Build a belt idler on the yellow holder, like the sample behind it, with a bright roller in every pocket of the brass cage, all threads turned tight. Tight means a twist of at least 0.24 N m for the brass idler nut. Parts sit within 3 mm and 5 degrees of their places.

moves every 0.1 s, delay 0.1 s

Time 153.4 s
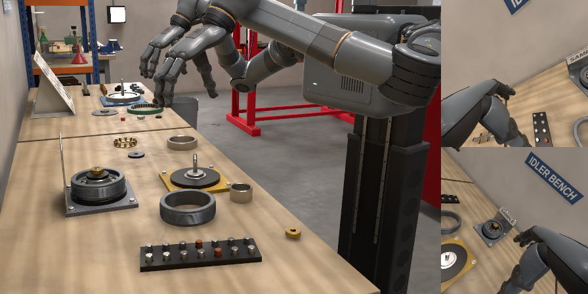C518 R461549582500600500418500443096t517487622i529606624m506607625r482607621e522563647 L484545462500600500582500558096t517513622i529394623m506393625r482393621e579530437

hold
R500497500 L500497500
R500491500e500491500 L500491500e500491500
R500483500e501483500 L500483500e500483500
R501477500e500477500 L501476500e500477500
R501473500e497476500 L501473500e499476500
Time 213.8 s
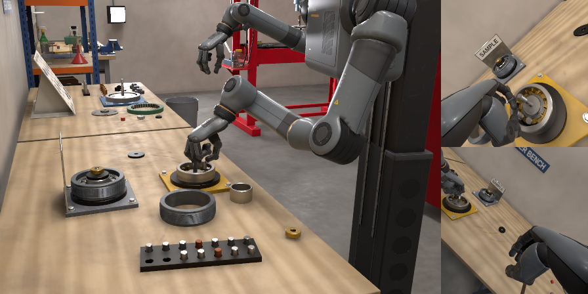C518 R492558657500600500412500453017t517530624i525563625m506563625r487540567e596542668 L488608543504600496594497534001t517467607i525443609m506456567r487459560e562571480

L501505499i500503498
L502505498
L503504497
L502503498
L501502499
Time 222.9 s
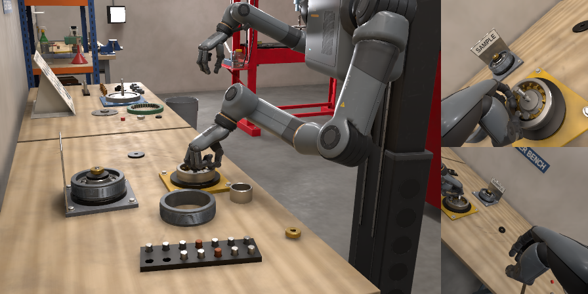C518 R492558657500600500412500453017t517530624i525563625m506563625r487540567e596542668 L489613541505600500594496533007t518470608i525438609m506456575r487460567e566572479

L500484492500501500500
L498483477500502500500
L497485462500503500500
L496489451500503500500e514488463
L496493445500504501500e517484459
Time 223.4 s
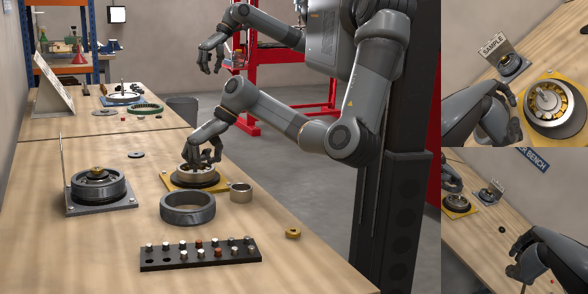C518 R492558657500600500412500453017t517530624i525563625m506563625r487540567e596542668 L489606533505600500595496531009t517472608i526436609m506456575r487460567e568571472

L496495443500504501500e521482459
L496496443500504501500e523480463
L496498444500504501500e523477466
L496499444500504501500e522475468
L496500443500504501500e521474471
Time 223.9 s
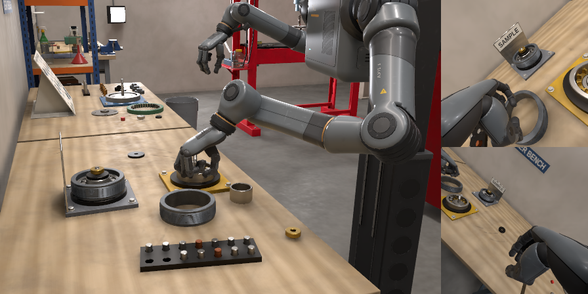C518 R492558657500600500412500453017t517530624i525563625m506563625r487540567e596542668 L487604502503600500597497523009t517472608i526436609m506456575r487460567e579561451

L496501444500503501500e519474475
L496502443500503501500e518473477
L495504443500504501500e515473480
L495505443500504501500e513473483
L496507445500504501500e509475486
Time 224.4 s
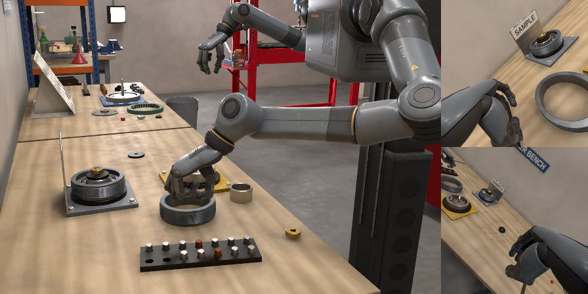C518 R492558657500600500412500453017t517530624i525563625m506563625r487540567e596542668 L484605469502600500599499515009t517472608i526436609m506456575r487460567e589546437

L497510446500503501500
L497512451500503501500
L497514462500503501500
L498515475500502501500
L499515487
